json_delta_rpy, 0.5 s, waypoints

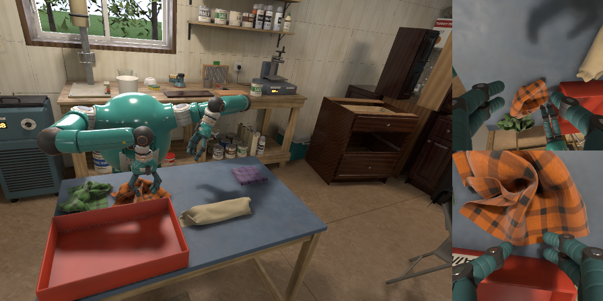R 510 -23 71, 0 -1 -100, -19 98 -1, 38, tips 0 -27 145, 12 27 146, -12 28 146. L 419 198 159, 14 -42 -90, 99 2 14, 59, tips 0 39 145, 12 -37 147, -12 -38 146. Base. Camera 1330 -113 689, -79 40 -46, 40 91 11

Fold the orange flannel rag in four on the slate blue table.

{"right": {"position": {"x": 1.1, "y": 1.1, "z": -47.3}, "rotation": {"roll": 0.1, "pitch": 0.0, "yaw": 0.4}, "grip": 0.32, "thumb": {"thumb_x": 0.0, "thumb_y": -2.0, "thumb_z": -0.1}, "index": {"index_x": 0.0, "index_y": 1.0, "index_z": 0.0}, "middle": {"middle_x": 0.0, "middle_y": -0.1, "middle_z": 0.1}}, "left": {"position": {"x": 0.0, "y": -0.1, "z": 0.1}, "thumb": {"thumb_x": 0.0, "thumb_y": 0.3, "thumb_z": 0.0}, "index": {"index_x": 0.0, "index_y": -0.4, "index_z": 0.0}, "middle": {"middle_x": 0.0, "middle_y": -0.4, "middle_z": 0.0}}, "base": {"forward": 0.0, "left": 0.2, "turn_left": 0.0}}
